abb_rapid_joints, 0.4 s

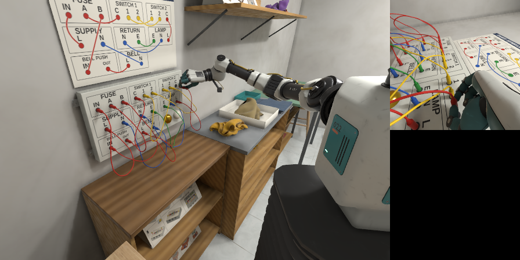R joints 28 76 66 130 -52 -102, 542 -618 1123, 82 -10 -57, 44 74 50, 1, tips 18 34 106, 19 57 108, 7 44 66, -10 42 58, -21 40 53. Torso joints 339. Base. Camera 347 386 1404, 10 -88 -47, -99 -12 0
MoveAbsJ [27.8,75.7,66.0,130.4,-52.5,-101.6], vmax, fine, tool0;
g_MoveTo 1.5;
Set_thumb [17.6,34.0,106.4];
Set_index [18.8,57.1,108.2];
Set_middle [6.6,43.9,65.8];
Set_ring [-10.0,41.8,58.3];
Set_little [-21.3,40.5,52.9];
Set_torso [338.6];
Set_base [0.0,0.0,0.0];

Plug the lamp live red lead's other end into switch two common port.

MoveAbsJ [43.0,67.7,56.1,117.2,-65.3,-101.4], vmax, fine, tool0;
g_MoveTo 0.0;
Set_thumb [17.6,38.0,104.4];
Set_index [18.8,53.1,106.2];
Set_middle [6.6,44.9,65.4];
Set_ring [-10.2,42.1,58.1];
Set_little [-21.4,41.4,52.1];
Set_base [0.0,0.1,0.0];
